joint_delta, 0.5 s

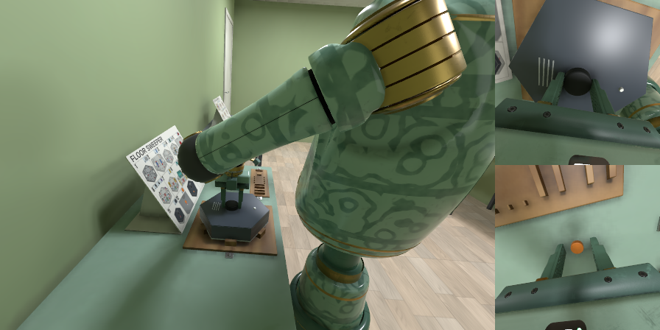R joints 53 39 -85 68 87 -73 33, 459 -303 15, -1 -1 -100, -35 94 -1, 44. L joints 59 4 -94 82 87 -96 41, 362 -37 89, 0 0 -100, -94 -35 0, 44. Torso joints 454. Base. Camera 81 569 512, 33 -86 -38, -92 -38 6

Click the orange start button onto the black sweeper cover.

R501502500504500499503500 L504505499514505493511490 B500500500
